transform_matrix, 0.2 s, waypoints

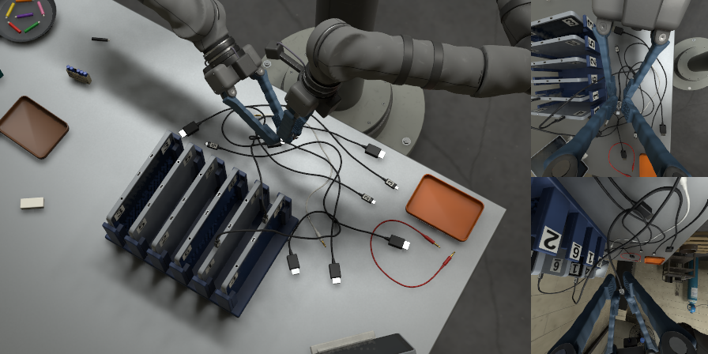R 542 35 982, 44 78 -45, -89 34 -30, 15. L 541 59 1011, 22 -24 -95, -89 35 -29, 8. Camera 1143 287 2444, -33 -15 -93, -37 93 -2
right matrix: 0.081 -0.893 0.442 0.542 -0.532 0.336 0.777 0.035 -0.843 -0.298 -0.448 0.982; gripper: 0.015
left matrix: -0.402 -0.890 0.216 0.541 -0.906 0.352 -0.236 0.059 0.134 -0.290 -0.948 1.011; gripper: 0.008

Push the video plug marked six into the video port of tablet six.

right matrix: 0.093 -0.891 0.444 0.543 -0.517 0.338 0.787 0.037 -0.851 -0.302 -0.429 0.981; gripper: 0.000
left matrix: -0.401 -0.891 0.213 0.541 -0.905 0.350 -0.241 0.059 0.140 -0.290 -0.947 1.011; gripper: 0.000
